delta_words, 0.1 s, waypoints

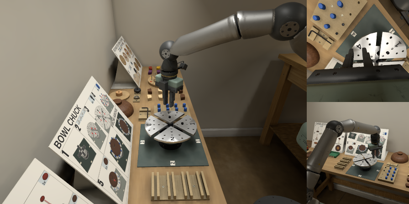R 56 417 716, 0 100 0, 73 0 -69, 22. Base. Camera 556, -1 50 87, 100 2 0

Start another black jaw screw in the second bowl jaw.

R down 18 away 39 ccw 40 open 1 B500500500
